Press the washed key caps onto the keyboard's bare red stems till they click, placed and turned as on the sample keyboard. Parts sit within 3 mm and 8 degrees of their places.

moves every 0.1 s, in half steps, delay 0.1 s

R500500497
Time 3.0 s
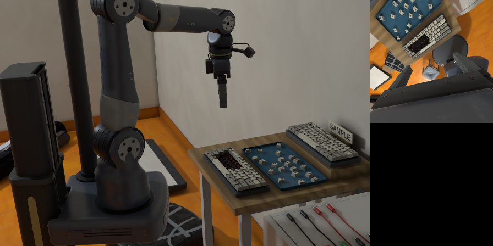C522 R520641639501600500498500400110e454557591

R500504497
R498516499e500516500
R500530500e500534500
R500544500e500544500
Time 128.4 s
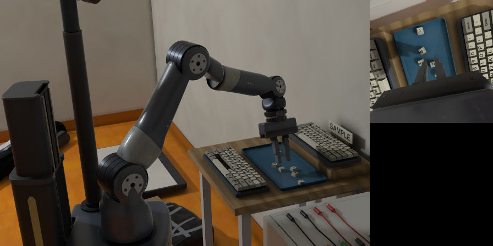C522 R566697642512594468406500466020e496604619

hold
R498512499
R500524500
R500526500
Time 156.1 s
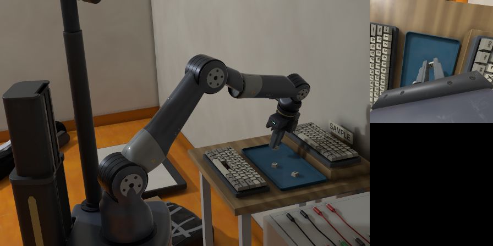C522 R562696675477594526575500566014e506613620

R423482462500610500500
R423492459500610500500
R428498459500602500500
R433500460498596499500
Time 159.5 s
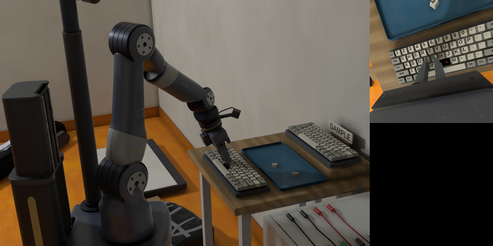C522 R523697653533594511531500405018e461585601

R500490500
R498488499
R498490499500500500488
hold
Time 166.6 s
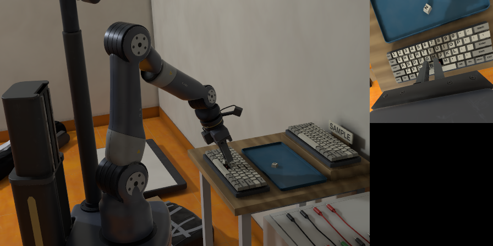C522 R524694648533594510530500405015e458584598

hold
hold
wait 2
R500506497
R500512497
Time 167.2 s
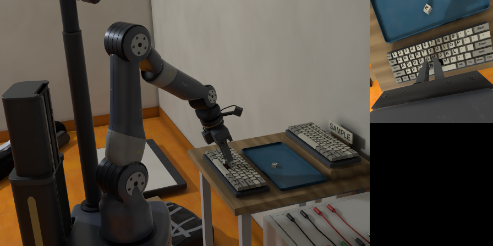C522 R524694648533594510530500405015e458584598

R501512498
R500510500
R498508499
R500504497500498500504
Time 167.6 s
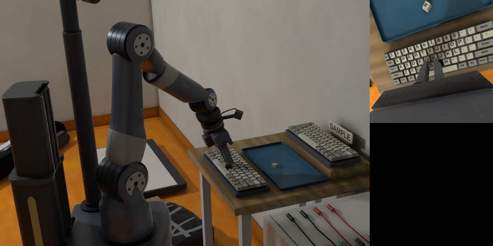C522 R524697648533594510530500405015e460584599

hold
R500498500
R500492500
R498488499
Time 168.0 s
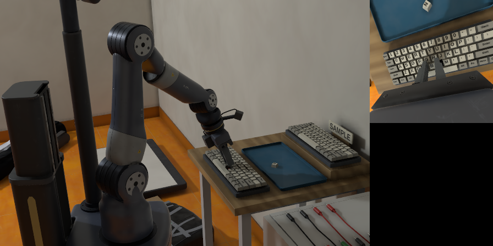C522 R524697648532594510531500405019e460584599

R500488497
R498490499500500500488
hold
hold
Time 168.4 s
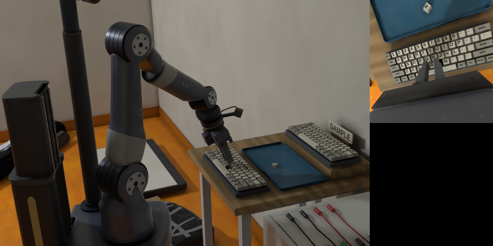C522 R524695648532594510531500405012e459584598

hold
hold
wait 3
R501506498
R501514498
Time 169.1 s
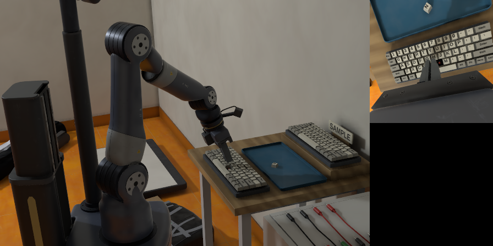C522 R524695648532594510531500405003e459584598

R500518497
R500518497
R498514499
hold
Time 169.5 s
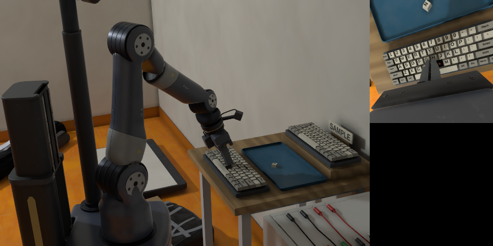C522 R524698648533594511531500405003e460584600

hold
R500500497
R501486498500500500517
R519476502500490500500
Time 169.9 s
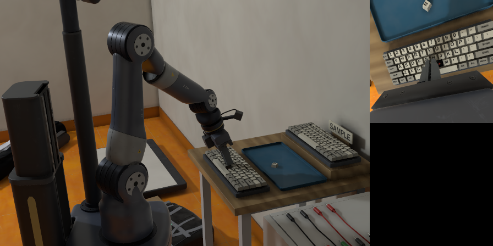C522 R524697648533594510531500405004e460584599

R541474507502478501500
R573484511502462501500
R599490517500450500500
R612496517500444500500
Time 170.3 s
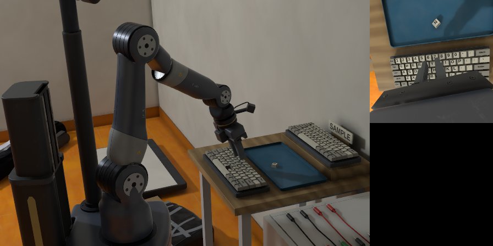C522 R536693650529594517550500413020e464585600

R610504515501442498500
R590512512501450498500
R565518511501462498500
R541514507501476498500
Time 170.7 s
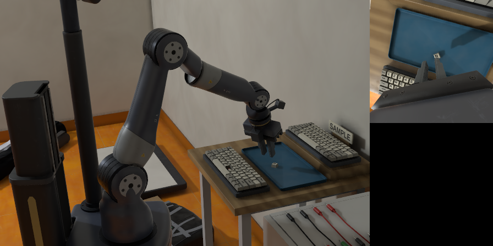C522 R558695654521594527579500439020e481591605

R519508502
R504502498500498500500
hold
hold
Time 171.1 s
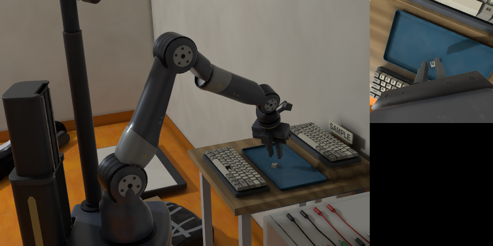C522 R562697654518594529583501445020e488594606

hold
hold
R500510500
R501522498501498498500
R500526497
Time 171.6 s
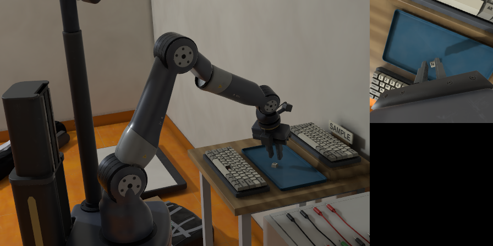C522 R562698655519594529583500445020e488595607

R498522496
R498512499
R500502500500500500492
R498500499
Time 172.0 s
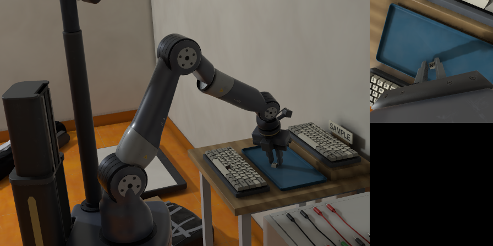C522 R562702654519594529584500445020e490596607

hold
hold
R498498499
R498488499
R497476498500502500500
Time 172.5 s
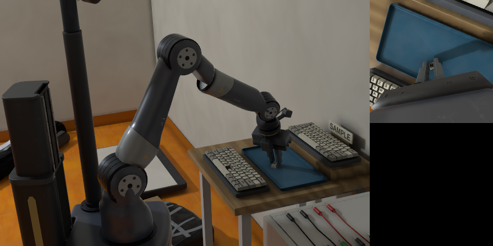C522 R562702654519594529584500445014e490596608

R481464492498510499500
R459460488498522499500
R429466480500538500500
R405476471500550500500
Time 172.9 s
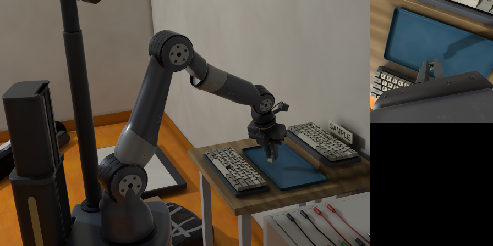C522 R559697653521594527580499441014e483592605

R390484465500558500500
R394496467500558500500
R413504472500550500500
R435508479500536500500
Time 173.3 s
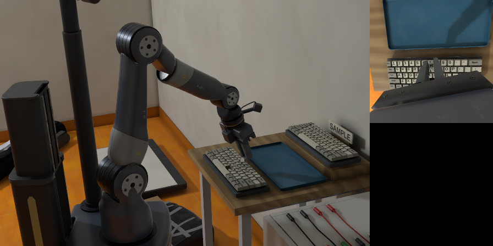C522 R535692647531594516548500412014e463585598

R460508486499524502500
R481504492500512503500
hold
hold
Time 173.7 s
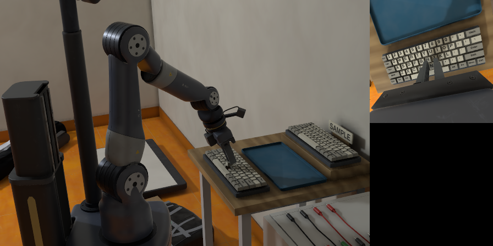C522 R526694644533594510530500405014e458584596

R500500500500500500500
hold
hold
hold
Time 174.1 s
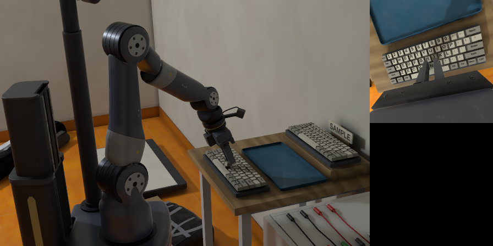C522 R525694644533594510530500405014e458584596

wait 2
R501506498500498500500
R501512498
R501514498500498500500
R500512497
hold
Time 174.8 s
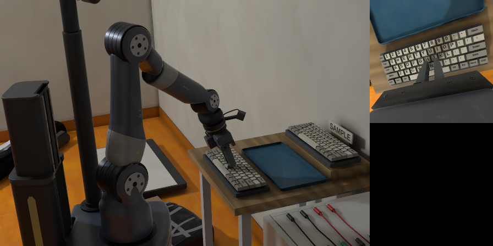C522 R526696644533594511531500405014e459584597

R500502500500500500504
hold
hold
hold
